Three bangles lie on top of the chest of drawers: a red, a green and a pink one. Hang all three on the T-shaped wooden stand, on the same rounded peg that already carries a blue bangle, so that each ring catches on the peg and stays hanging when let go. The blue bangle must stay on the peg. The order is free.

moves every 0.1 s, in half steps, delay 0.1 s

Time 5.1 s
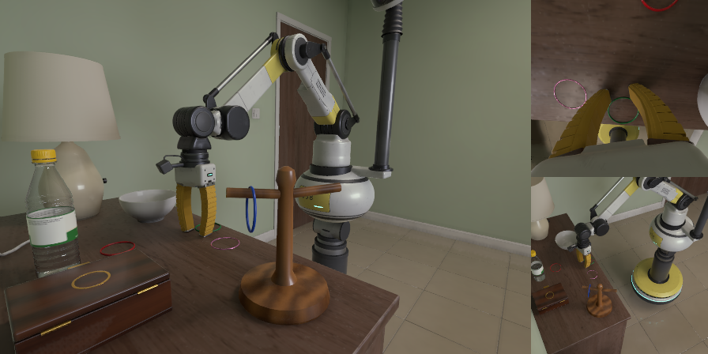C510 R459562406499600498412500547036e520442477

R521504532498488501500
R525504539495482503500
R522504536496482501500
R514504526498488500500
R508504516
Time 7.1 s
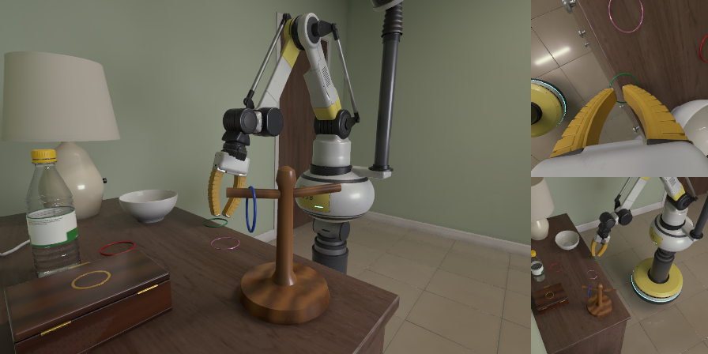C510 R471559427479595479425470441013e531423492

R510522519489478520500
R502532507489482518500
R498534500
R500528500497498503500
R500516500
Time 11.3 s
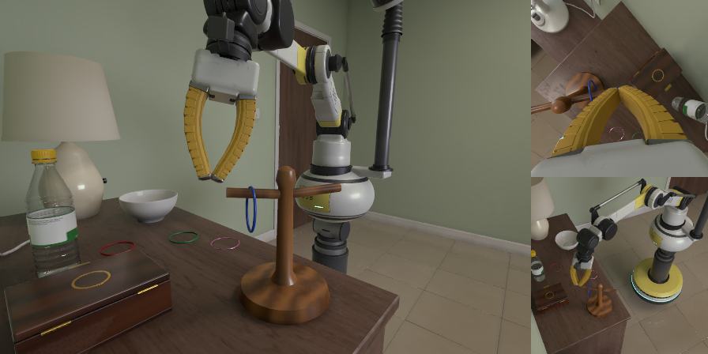C510 R482517340488596474404483480000e535455458

R498500501500500498536
R487504517504504493500
R472506538507508487500
R454510559508510484500
R447516571509512482500
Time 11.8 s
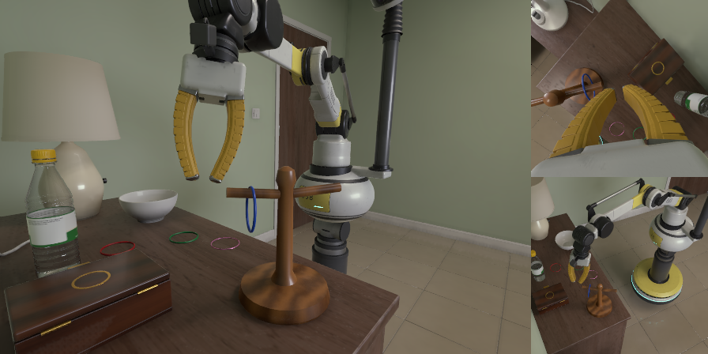C510 R476519347495598479402491485036e531455460

R446530575508510484500
R452544575507508487500
R459552572506508491500
R460556568507508496500
R460560568507508496500
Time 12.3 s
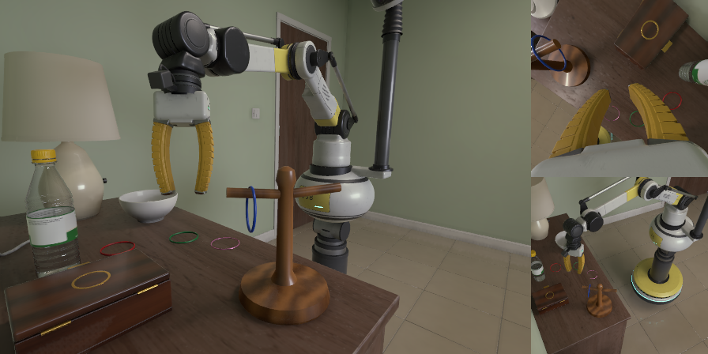C510 R464530367503599484400502493037e524450468

R460560568509508498500
R462560569510510500500
R463562565510514502500
R466560553510516502500
R476554537510514502500
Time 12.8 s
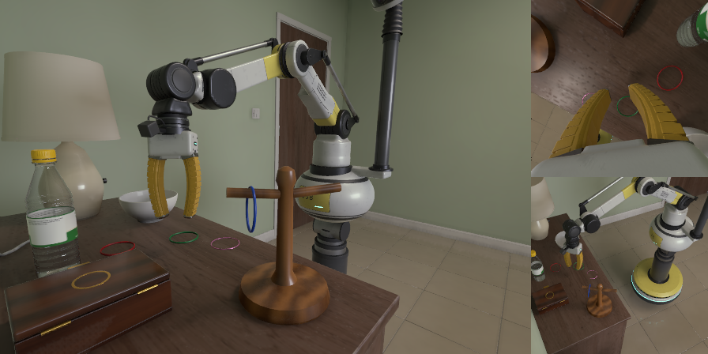C510 R454547384502599490400502504037e519449472

R487546519510512502500
R494538509508510502500
R497520503506506501500
hold
hold
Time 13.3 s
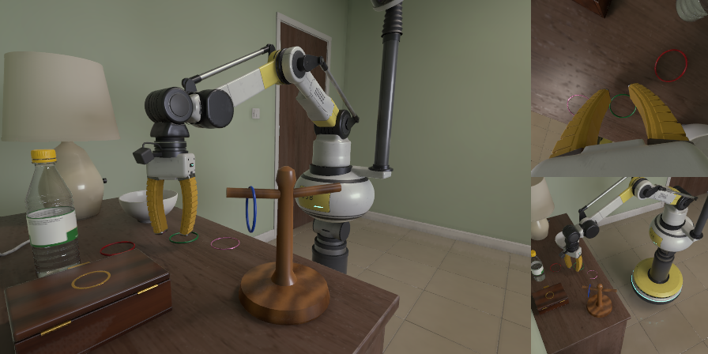C510 R452555387500600496401500512037e517454470

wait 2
R501516502
R503532505500502500500
R501534504
R501528504500500500500
R503520513
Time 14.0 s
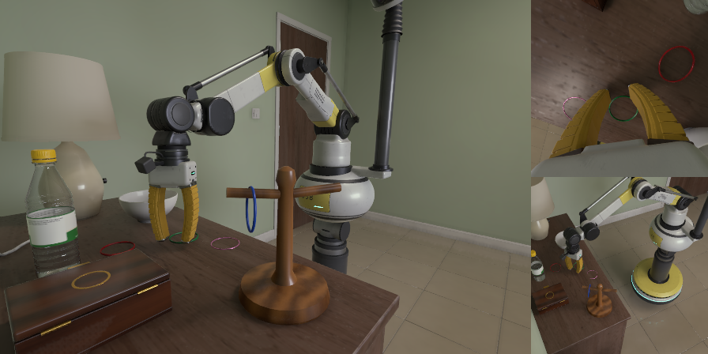C510 R452561388499600496401500513037e517456470

R504512524
R509504537500498500500
R514504551
R519504565502496499500
R523504574502494499500
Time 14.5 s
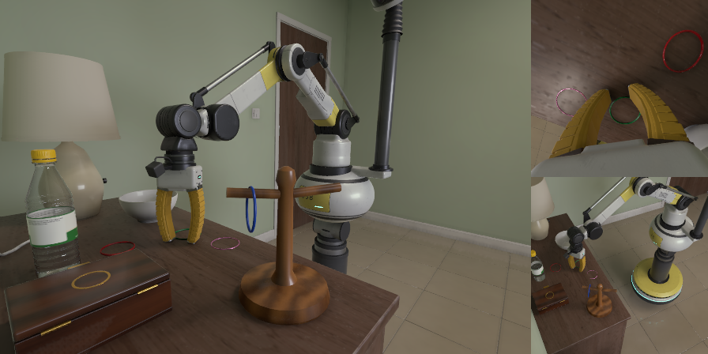C510 R455562396499600495401500511036e518448474

R523504580500494500500
R521504582498492500500
R518504568500490498500
R514504559502488500500
R511504548500486500500
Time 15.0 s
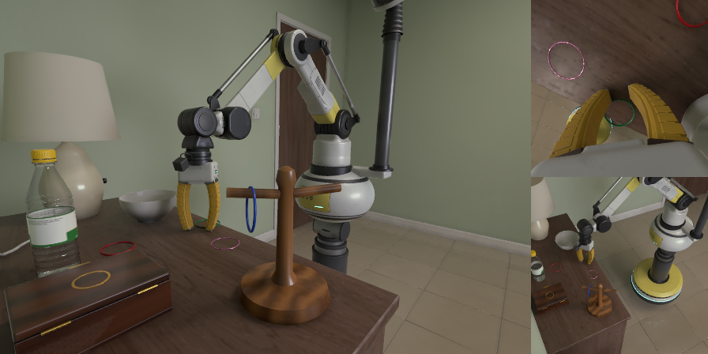C510 R460562414500600494400500503036e520437482

R506504534500488500500
R501504519
R500504510500498500500
hold
hold
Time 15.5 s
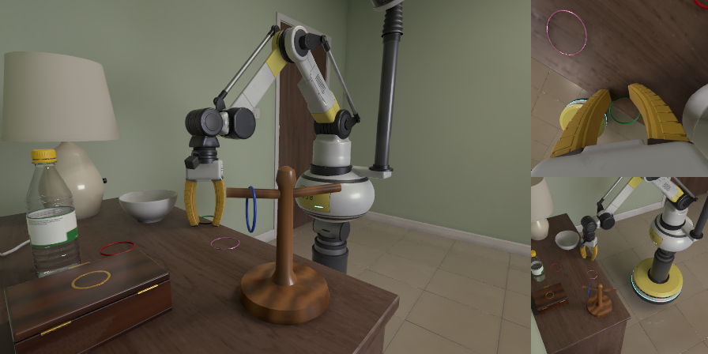C510 R462562420500600493400500496036e521435484

R498488501499492504500
R498474501498484510490
R503476511497476514476
R509488523496472517500
R509496529495470519500
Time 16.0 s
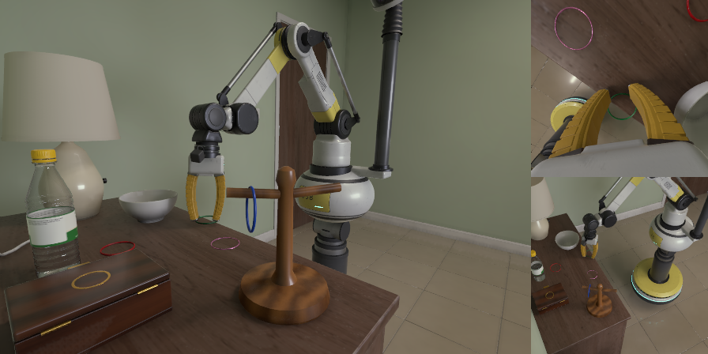C510 R462558422494599491402492483037e525429488

R509498531495468519500
R508498533496470517500
R508500533496470517500
R508502533496470517500
R509504531496470517500
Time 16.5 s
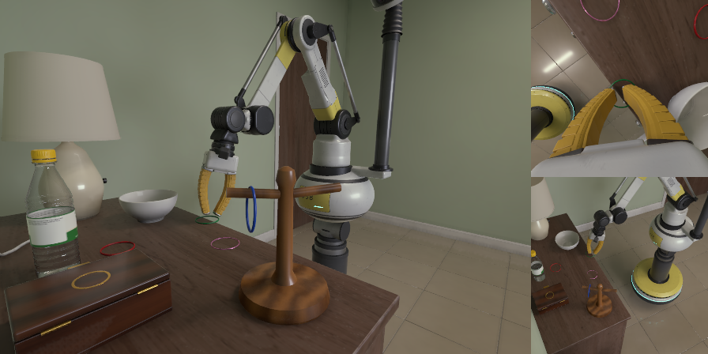C510 R464558430480596482414474456014e529423494

R506508524496470517500
R506512518496470517500
R503522511494472517500
R501532504495476513500
R498534500498484508500
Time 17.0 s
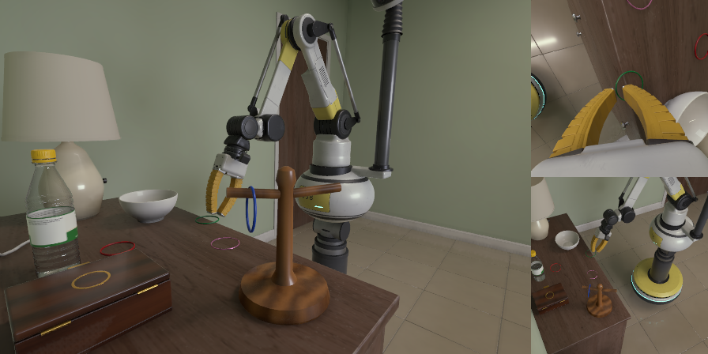C510 R466562435471591471434459437014e527424494

R499528498
R502516500
R502508500
hold
hold
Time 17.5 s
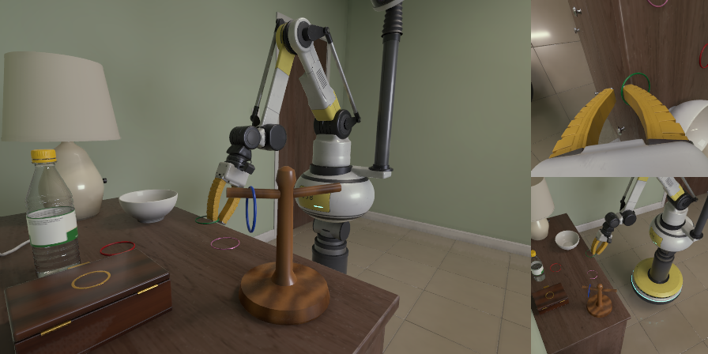C510 R466566436470590469438457434015e525426493

R500506498500500498486
hold
hold
hold
R500506500
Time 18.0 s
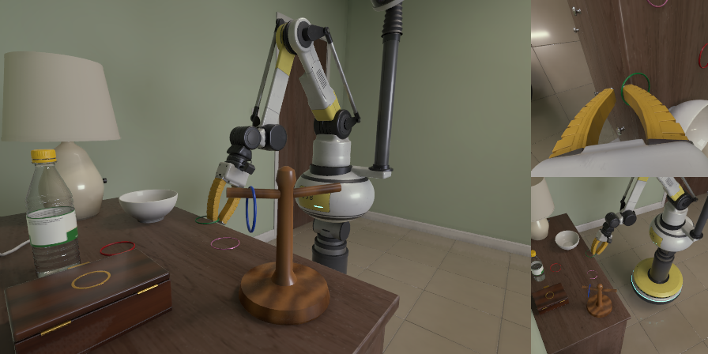C510 R466566435470590469438457434000e524427492

hold
hold
hold
hold
R500486494500502498500
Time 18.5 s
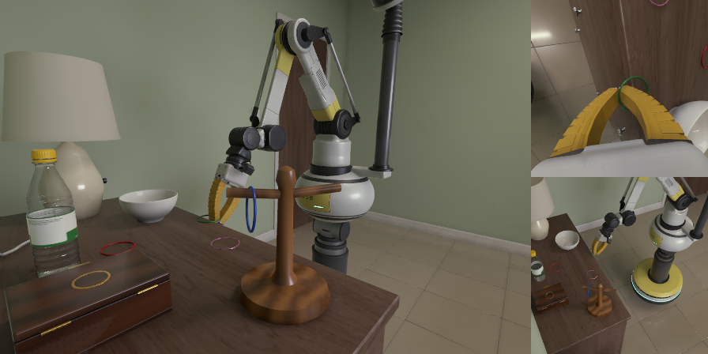C510 R466567435471590469438457434000e524427492

R496472484500504498500
R492462467499504498500
R486462447499506498500
R485460426497508495500
R487460412498510493500
